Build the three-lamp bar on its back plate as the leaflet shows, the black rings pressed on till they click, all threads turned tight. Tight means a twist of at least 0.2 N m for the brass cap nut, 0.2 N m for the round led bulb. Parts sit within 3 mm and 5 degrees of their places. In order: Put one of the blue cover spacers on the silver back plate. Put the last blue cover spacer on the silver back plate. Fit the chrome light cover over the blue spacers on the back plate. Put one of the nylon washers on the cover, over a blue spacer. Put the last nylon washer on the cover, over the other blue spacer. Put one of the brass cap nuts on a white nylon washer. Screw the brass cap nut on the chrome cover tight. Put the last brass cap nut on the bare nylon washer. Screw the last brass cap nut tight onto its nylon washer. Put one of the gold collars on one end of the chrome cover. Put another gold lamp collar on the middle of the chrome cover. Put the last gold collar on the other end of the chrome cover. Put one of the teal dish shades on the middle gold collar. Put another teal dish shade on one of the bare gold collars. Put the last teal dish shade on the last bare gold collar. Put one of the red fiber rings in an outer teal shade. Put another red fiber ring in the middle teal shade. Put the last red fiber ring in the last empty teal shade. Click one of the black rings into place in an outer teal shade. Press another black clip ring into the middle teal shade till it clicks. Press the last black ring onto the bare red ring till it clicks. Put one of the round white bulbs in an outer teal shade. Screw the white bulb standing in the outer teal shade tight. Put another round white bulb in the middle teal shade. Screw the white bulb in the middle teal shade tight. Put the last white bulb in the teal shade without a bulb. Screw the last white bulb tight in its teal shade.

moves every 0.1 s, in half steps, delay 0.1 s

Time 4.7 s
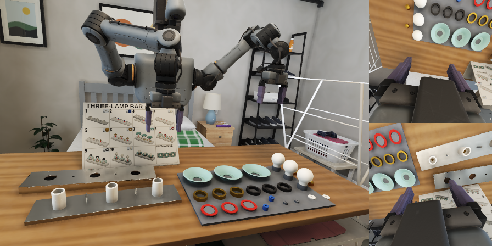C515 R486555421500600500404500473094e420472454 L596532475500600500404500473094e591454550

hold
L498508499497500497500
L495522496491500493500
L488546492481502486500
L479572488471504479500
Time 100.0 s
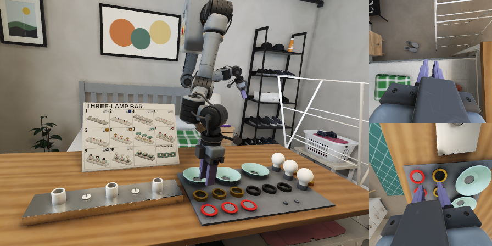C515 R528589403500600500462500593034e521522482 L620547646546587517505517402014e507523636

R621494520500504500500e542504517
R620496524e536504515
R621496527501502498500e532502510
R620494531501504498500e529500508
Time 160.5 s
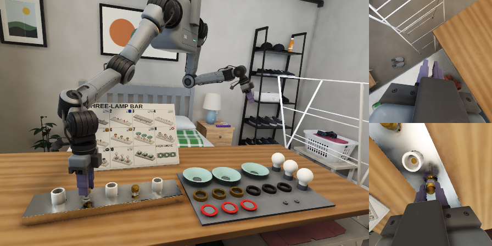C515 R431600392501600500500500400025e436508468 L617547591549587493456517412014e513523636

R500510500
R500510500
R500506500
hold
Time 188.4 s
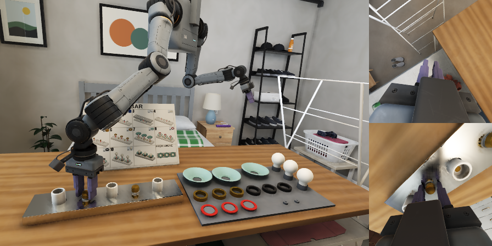C515 R431603392499600501599501488033e472504449 L617547591549587493456517412014e513523636

R500500500500398498500
R498500498498398500500
R500500500498398500500
R500500502500400500500
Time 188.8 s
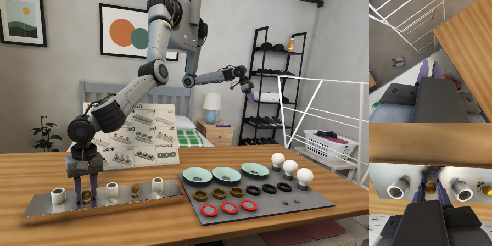C515 R431603392499600500579500562033e471509457 L617547591549587493456517412014e513522636

R500500500500398500500
R500502498500398498500
R500502500500400498500
R500500500498400500500
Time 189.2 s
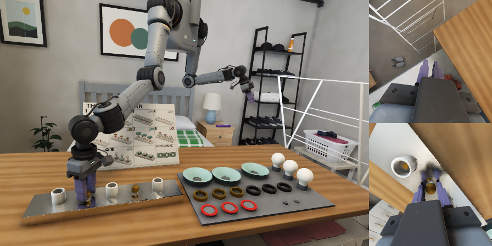C515 R431603392499600500521500598033e467514465 L617547591549587493456517412014e513522636

R500500500498398500500
R500500500500398498500
R498498500500398498500
R498498498500398500500
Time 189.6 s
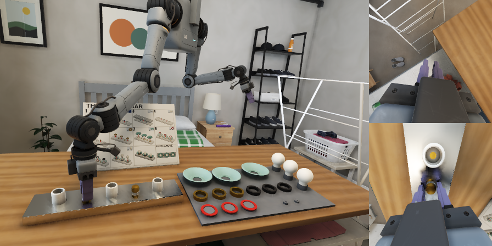C515 R431603392500600500438500579033e462517471 L617547591549587493456517412014e513522636

R500500500500398500500
R500500500500400498500
R500500500500400498500
R500500500498398500500
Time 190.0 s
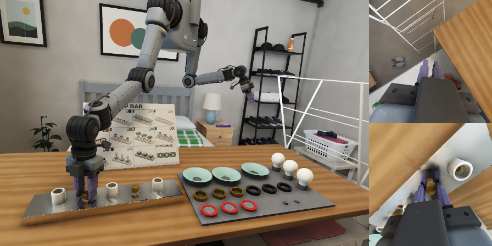C515 R431603392500600500401500512033e456517473 L617547591549587493456517412014e513522636

R500500500498398500500e458488495
R500502500500406498500
R498500498500442498500
hold
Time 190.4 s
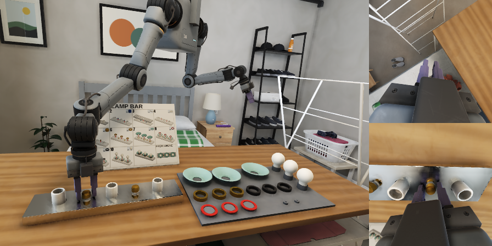C515 R430603392500600500415500448033e447515472 L617547591549587493456517412014e513522636

R502500502500498500500
hold
hold
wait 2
R500500498500500500482
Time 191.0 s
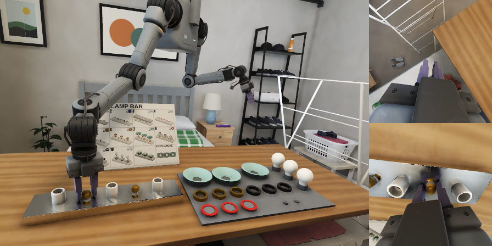C515 R431603392500600500419500441033e446514472 L617547591549587493456517412014e513522636

hold
hold
hold
hold
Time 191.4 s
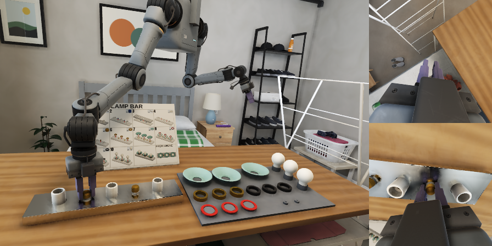C515 R431603392500600500419500441024e446514472 L617547591549587493456517412014e513522636

hold
R500500502500524500500
R500500500500566500500
R500500500500594500500
R500500500500602500500
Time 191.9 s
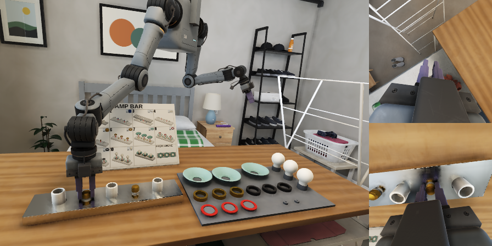C515 R431603392500600500408500461024e449515473 L617547591549587493456517412014e513522637

R500500500500602500500
R500500500500602500500
R502500500500604500500
R502500500500604500500
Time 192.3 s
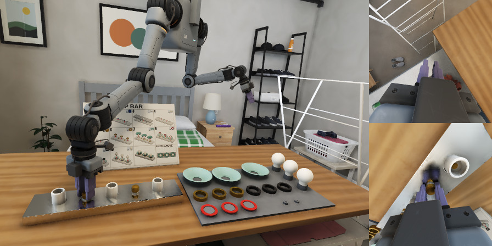C515 R430603392500600500411500545024e456517473 L617547591549587493456517412014e513522637

R502500500500602500500
R502500500500602500500
R502500500500604500500
R502500500498604500500
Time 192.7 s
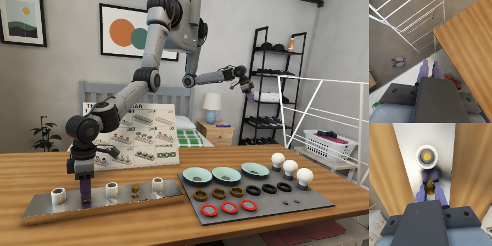C515 R430603392500600500468500595024e462517470 L617547591549587493456517412014e513522637

R502500500498602500500
R502500498500602500500
R502500498500602500500
R502500498498604500500
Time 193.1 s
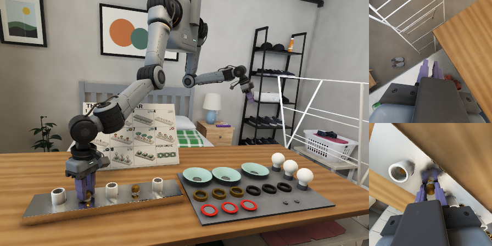C515 R430603392499600500544500590024e467514464 L617547591549587493456517412014e513522636

R502500498498604500500
R502500498498602500500e514478465
R502500498500602500500
R500502498500602500500
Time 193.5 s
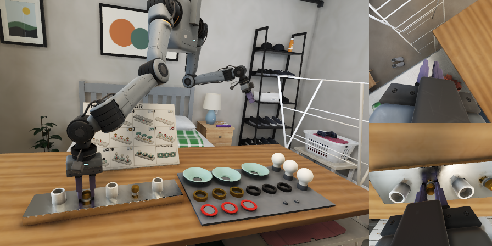C515 R430603392500600500594500533024e471509456 L617547591549587493456517412014e513522636

R500502498500602500500
R500502498500602500500
R500502498500604500500
R500502498500604500500
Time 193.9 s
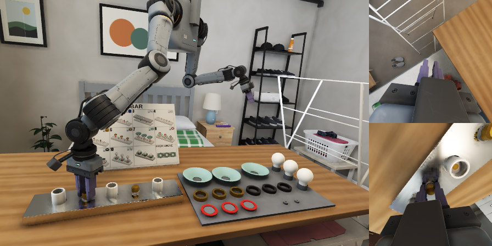C515 R431603393500600501594500467024e472502448 L617547591549587493456517412014e513522636

R500502498500580500500
R500502500500540500500
R502500500
hold
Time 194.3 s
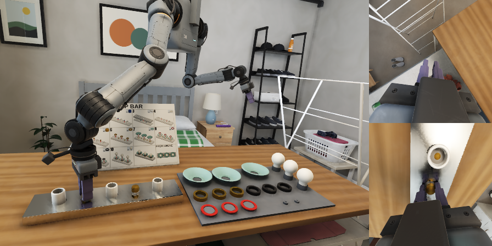C515 R430603392500600501563500422025e471498444 L617547590549587493456517412014e513522636

R502500500500502500500
R502500500500502500537
hold
hold
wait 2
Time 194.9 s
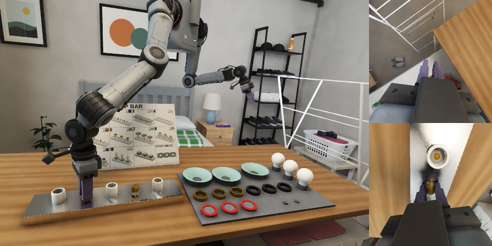C515 R430603392500600501562500422031e471498444 L617547591549587493456517412014e513522636

hold
hold
hold
R500494500
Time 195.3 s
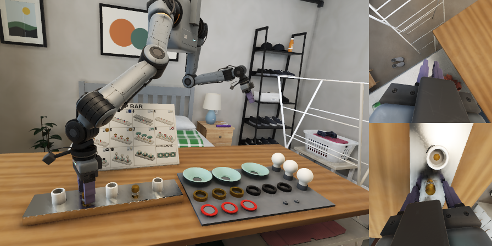C515 R431603392500600501562500421062e471498444 L617547591549587493456517412014e513522636

R502480500
R520466504
R547454509500498500500
R575456514500496500500e590504522
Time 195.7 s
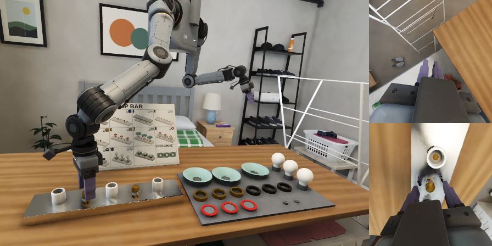C515 R432599393500600500562500421062e476498444 L617547591549587493456517412014e513522636

R593472518
R604488522500496500500
R614494523500494500500
R620496523
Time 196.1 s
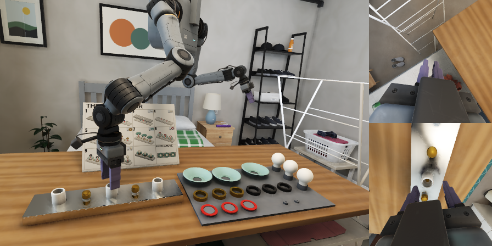C515 R451592396500600500564499423062e496498450 L617547591549587493457517412014e513522637

R620500523502496500500
R618502523502494500500
R620502525500494500500
R620504525500496500500e563486551
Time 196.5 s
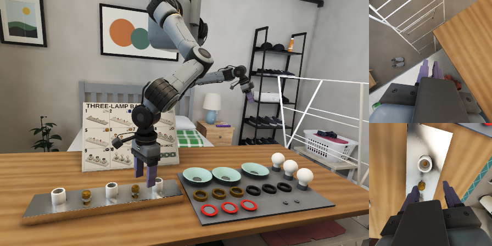C515 R477592401500600500567500426062e515495459 L617547591549587493457517412014e513522637

R618508523500496500500
R616514523500496500500
R614520521500496500500
R601528519500496500500
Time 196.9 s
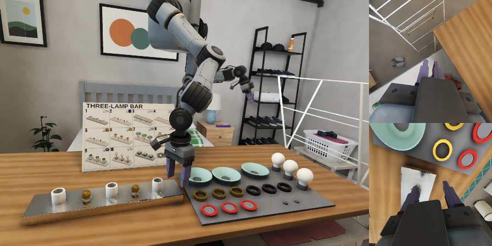C515 R504594407500600500569500428062e527491469 L617547591549587493456517412014e513523636

R579532517500496500500
R551532510
R524532505
R504524500
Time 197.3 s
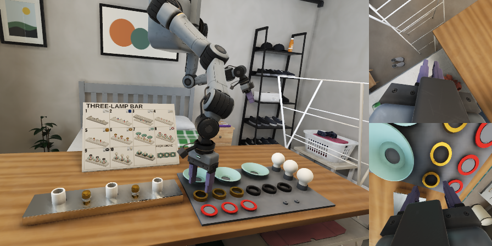C515 R522600410500600500571500430062e529490471 L617547591549587493456517412014e513523636

hold
hold
R498500500
hold
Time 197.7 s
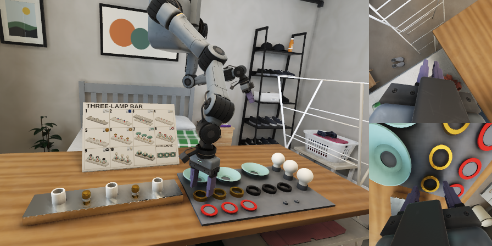C515 R522603410500600500571500430062e528491470 L617547591549587493456517412014e513523636

hold
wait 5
R498514502
R500526502
R498528502
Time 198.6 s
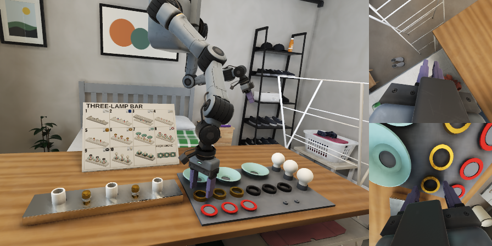C515 R522605410500600500571500430062e527492470 L617547591549587493456517412014e513523636

R502524500
R502514500
R500504500
hold
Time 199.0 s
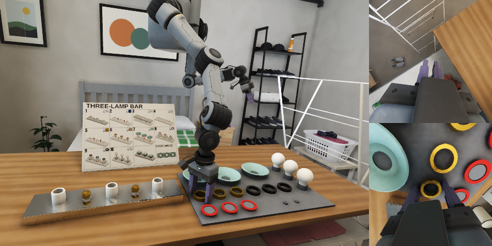C515 R522610410500600500571500429062e524494469 L617547591549587493456517412014e513523636

hold
R500500500500500500485
hold
hold
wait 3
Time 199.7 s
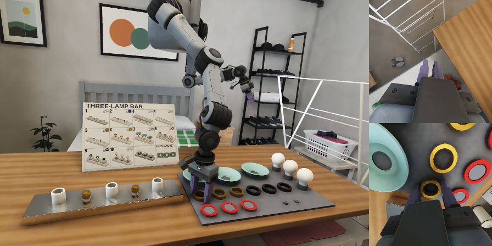C515 R522610410500600500571500429052e524494469 L617547591549587493456517412014e513523636

R500498500
R500488500500500500494
R498474500500498500500
R486460496500492500500
R471450493500484500500
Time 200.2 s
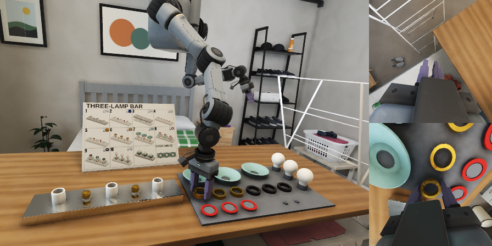C515 R522607410500600500571500430051e526493470 L617547591549587493456517412014e513523636

R441450487500468500500
R413454482500454500500
R396462478500444500500
R392470476502440500500e450536482
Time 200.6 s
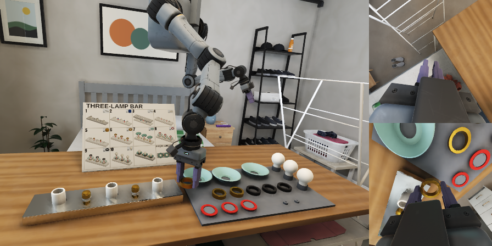C515 R507595407500600500588499453051e527493472 L617547591549587493456517412014e513523636

R386478473502438500500
R382486473500436500500
R382492473500436500500
R384496475500436500500
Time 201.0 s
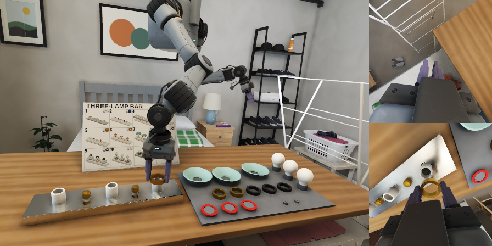C515 R485591402500600500600500493051e514501467 L617547591549587493456517412014e513522636

R382496475500436500500
R382496475500436500500
R382496473498436500500
R384496473498436500500
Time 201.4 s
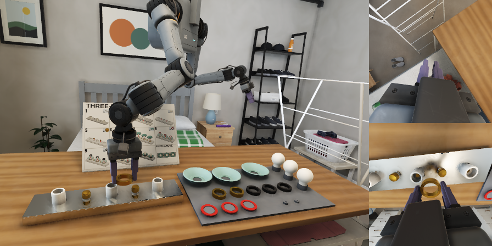C515 R459590397500600501591500541051e496507460 L617547591549587493456517412014e513522636

R384496475500436500500e401510483
R384496475500436500500
R386496477500438500500
R392498476498440500500
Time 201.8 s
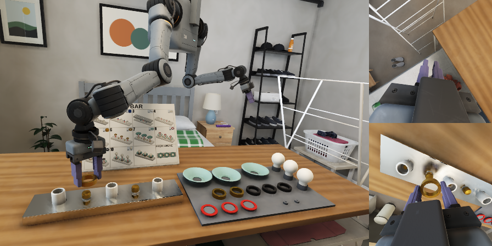C515 R430589390500600501556500583051e474508455 L617547591549587493456517412014e513523636

R414502480498452500500
R439510487498466500500
R469520493500482500500
R490524497
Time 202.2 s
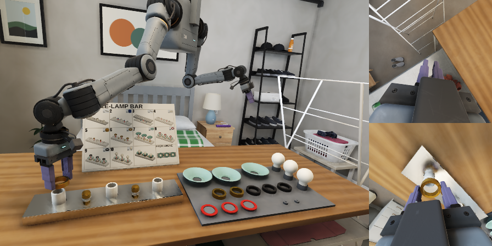C515 R413591387500600500526500596051e459505452 L617547591549587493456517412014e513523636

R500516498
hold
R500500500
hold
hold
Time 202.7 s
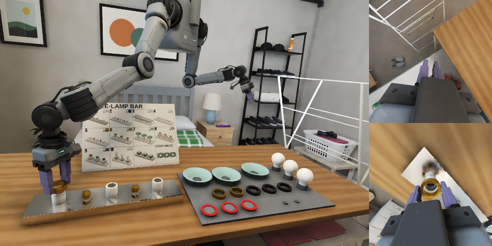C515 R413593386500600500526500597051e457504451 L617547591549587493456517412014e513523636

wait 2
R500504500
R500508500
R500510500
R500512500
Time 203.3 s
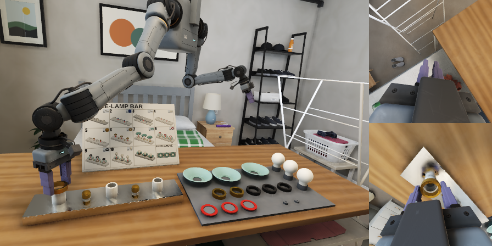C515 R413594386500600500526500597051e457503450 L617547591549587493456517412014e513523636

R500512500
R498510500
R500510500
R500512500
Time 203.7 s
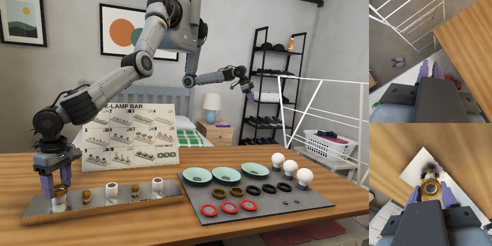C515 R413597386500600500526499597051e456503450 L617547591549587493456517412014e513523636

R500512500
R500510500
R500510500
R500512500
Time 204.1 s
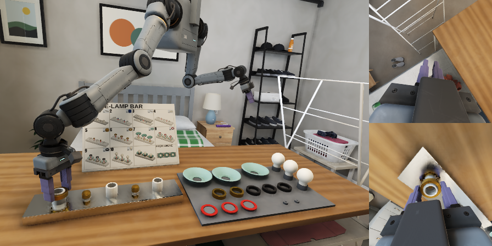C515 R413599386500600501526499597051e455502449 L617547591549587493456517412014e513523636

R500512500
R500512500
R498510500
R498510500
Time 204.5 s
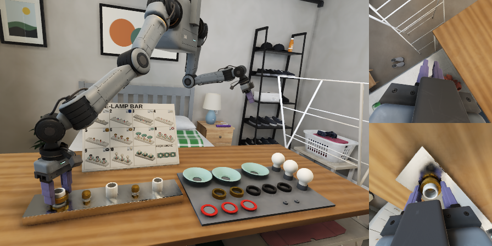C515 R413602386500600500526499597051e453501448 L617547591549587493456517412014e513523636

R500510500
R500506500
hold
hold
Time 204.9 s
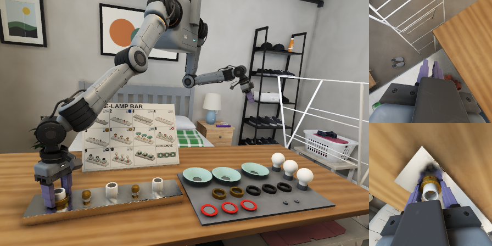C515 R413604386500600500526500597051e451499448 L617547591549587493456517412014e513523636

R500502500498500500511
hold
hold
hold
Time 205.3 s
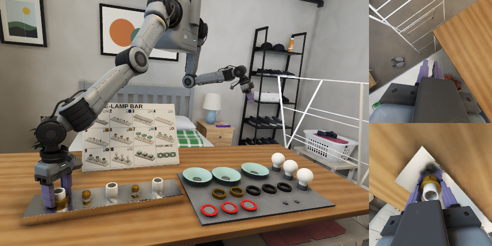C515 R413604386500600500526500597052e452500448 L617547591549587493456517412014e513523636

hold
hold
R500494500
R500484500
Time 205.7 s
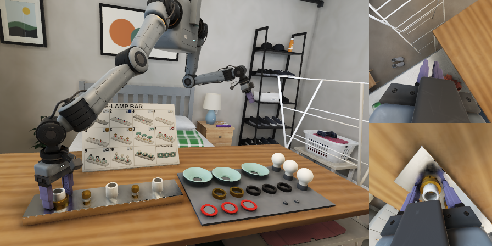C515 R413604386500600500526500597062e452500448 L617547591549587493456517412014e513523636

R500470500
R500454500
R512450503502496500500
R537464508502490500500
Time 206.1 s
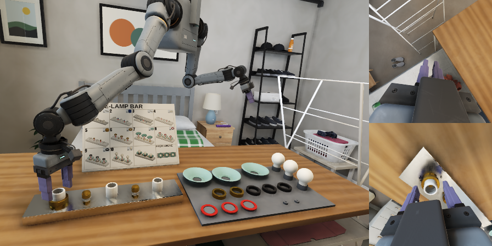C515 R413596386500600499526501597062e456503450 L617547591549587493456517412014e513523636

R567480515500484500500
R592492522500478500500
R608498524502476500500
R616500525502474500500
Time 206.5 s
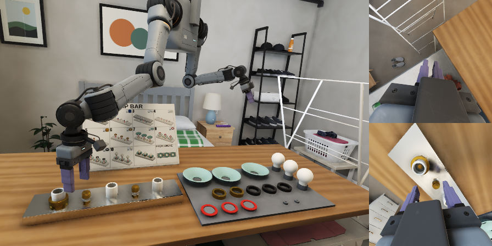C515 R426592389500600499515501599062e468510458 L617547591549587493457517412014e513523637

R618502527500472500500
R616504529500472500500
R616502527502472500500
R616500525502472500500
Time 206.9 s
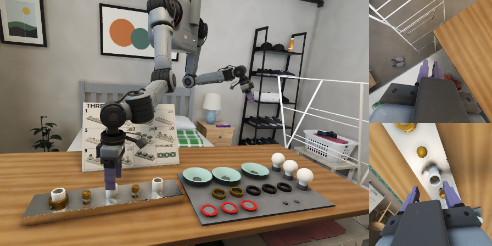C515 R451592395500600499494501600062e479517470 L617547591549587493457517412014e513523637

R616502527500472498500
R616502527500472498500
R616502527500472500500
R616502527500472500500
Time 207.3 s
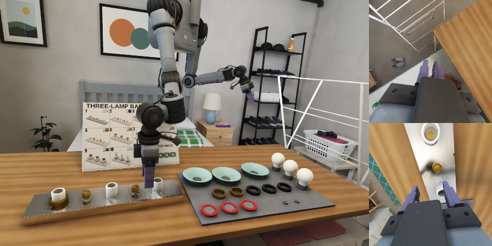C515 R480592401500600500470500596062e487519479 L617547591549587493457517412014e513523637

R616504527500472498500
R614508525500474500500
R614512525500474500500
R614516527502472500500
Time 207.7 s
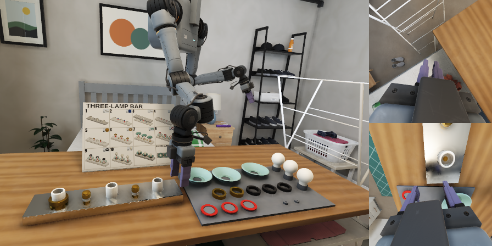C515 R505593407500600499451500587062e496518485 L617547591549587493456517412014e513523637

R612516526500472500500
R610518524500474498500
R600520523500476498500
R579520517500482500500
